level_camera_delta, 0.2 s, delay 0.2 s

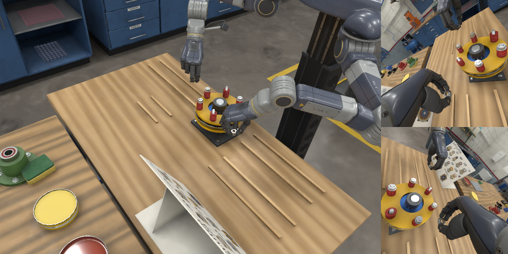R 44 687 980, -1 100 0, -11 0 -99, 12, tips 15 34 124, 23 61 125, 6 61 125, -10 42 58, -22 41 52. L 171 720 732, 0 100 0, 92 0 -40, 12, tips 15 -34 123, 23 -62 125, 7 -61 125, -10 -42 57, -22 -42 52. Base. Camera 896, 3 70 72, 100 -4 0

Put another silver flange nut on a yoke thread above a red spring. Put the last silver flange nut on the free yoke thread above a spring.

R586509510500472499488t501505499i500498500m500499499r500500500l500500500 L459487583501534500488t501496499i499503499m500501499r500500500l501501501 B500500500
